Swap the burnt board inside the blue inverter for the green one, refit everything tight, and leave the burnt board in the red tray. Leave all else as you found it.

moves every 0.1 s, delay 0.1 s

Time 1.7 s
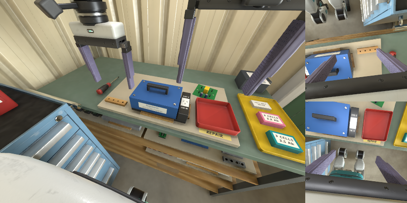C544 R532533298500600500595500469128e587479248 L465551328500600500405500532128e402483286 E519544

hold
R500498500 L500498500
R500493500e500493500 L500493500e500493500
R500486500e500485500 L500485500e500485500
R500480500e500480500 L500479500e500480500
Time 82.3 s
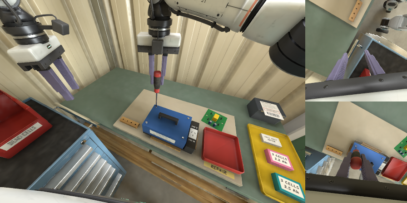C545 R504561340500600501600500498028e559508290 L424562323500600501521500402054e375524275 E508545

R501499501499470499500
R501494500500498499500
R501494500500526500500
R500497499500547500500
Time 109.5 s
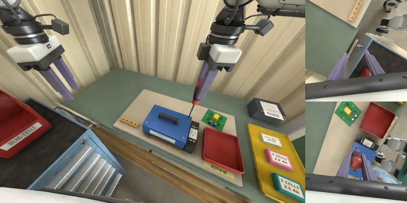C545 R542562322500600500499500400028e600501273 L424562323501600501521500402054e375524275 E508545

R501504500500441499500
R502504501500441499500e501510504
R502503501499441499500e501509503
R501504501500441499500
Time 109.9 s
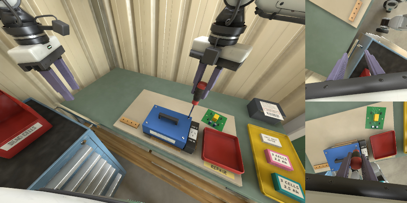C545 R542562322500600501577501437028e601505275 L424562323501600501522500402054e375524275 E508545

R501504501500440499500
R501504501500440500500e501509504
R501504501500445500500e501506502
R501504501500466499500e500505502
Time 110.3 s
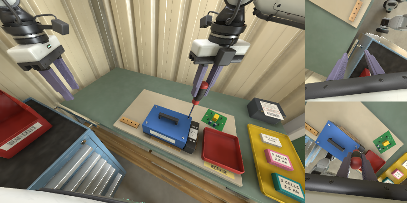C545 R542562322500600500598500521028e601509277 L424562323501600501521500402054e375524275 E508545

R501504501500488499500
hold
hold
R501498500500503500500
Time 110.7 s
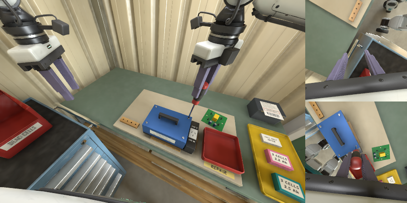C545 R542562322500600500587500549028e601510277 L424562323501600501521500402054e375524275 E508545

R501494500500511500500
R501494500500529500500
R500497500500547500500
R500499500500556500500e499490496
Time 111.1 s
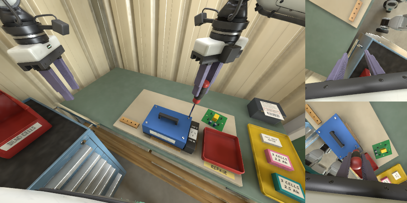C545 R542560322500600500596500528028e600509277 L424562323500600500522500402054e375524275 E508545

R500500500500557500500
R500500500500557500500
R500499500500557500500e499490495
R500499500500557500500
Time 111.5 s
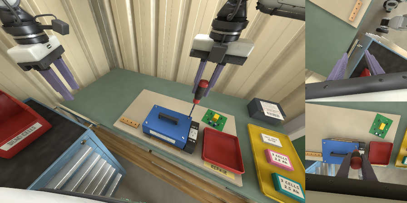C545 R542560322500600500584500445028e600505275 L424562323500600500522500402054e375524275 E508545

R499500499500557501500
R500500500500557500500e499489494
R501500500500558500500
R500499500501558500500
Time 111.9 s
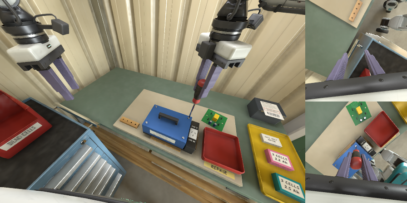C545 R542560322500600500512500401028e599500273 L424562323500600500521500402054e375524275 E508545

R499500500501557500500
R500500499500557500500e495487494
R500500500500557500500
R499499500500557500500
